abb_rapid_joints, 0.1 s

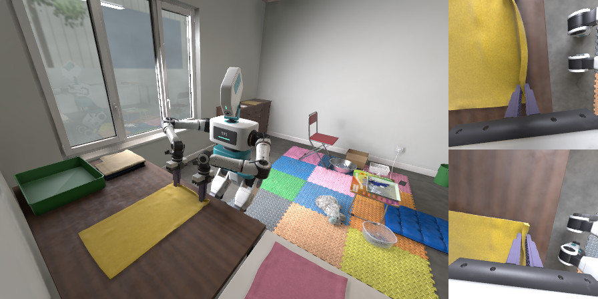R joints 100 27 -103 95 -88 78 -23, 495 -99 774, 11 0 -99, -99 -1 -11, 12. L joints 82 31 -79 97 -102 95 -25, 495 124 774, 11 0 -99, -99 -1 -11, 10. Torso joints 208. Base. Camera 1106 737 1478, -72 -55 -41, -62 79 3
T_ROB_R: MoveAbsJ [99.9,26.7,-103.3,94.8,-87.6,78.2,-22.9], vmax, fine, tool0;
T_ROB_R: g_MoveTo 11.6;
T_ROB_L: MoveAbsJ [81.6,31.1,-79.4,96.9,-101.9,94.5,-25.3], vmax, fine, tool0;
T_ROB_L: g_MoveTo 9.6;
Set_torso [208.1];
Set_base [0.0,0.0,0.0];

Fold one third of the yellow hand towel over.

T_ROB_R: MoveAbsJ [99.3,26.5,-103.3,93.5,-87.3,78.0,-24.0], vmax, fine, tool0;
T_ROB_R: g_MoveTo 8.6;
T_ROB_L: MoveAbsJ [81.4,30.9,-79.6,96.1,-102.1,94.2,-25.9], vmax, fine, tool0;
T_ROB_L: g_MoveTo 8.0;
Set_base [-0.2,0.0,0.0];
